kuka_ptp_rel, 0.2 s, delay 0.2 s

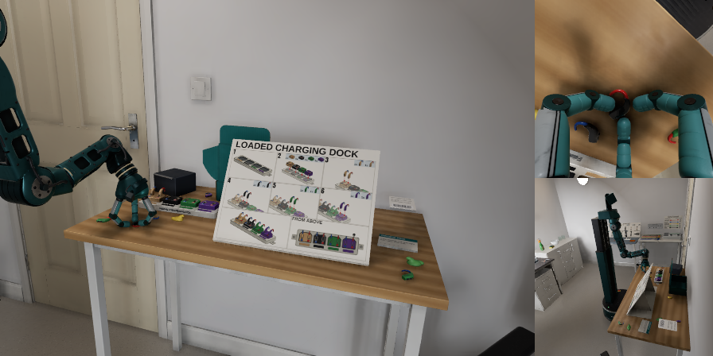R joints -1 7 99 -40 -99 -104, 425 -64 -2, 0 0 -100, -10 99 0, 27, tips 0 -22 137, 19 11 136, -19 11 136. Torso joints 691. Base. Camera -416 -767 446, 91 31 -27, 33 -94 3

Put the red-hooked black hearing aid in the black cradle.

GRIP(13.6)
SET_thumb({thumb_x 0.0, thumb_y 2.9, thumb_z -0.1})
SET_index({index_x -3.1, index_y -1.8, index_z 0.0})
SET_middle({middle_x 3.1, middle_y -1.8, middle_z 0.1})
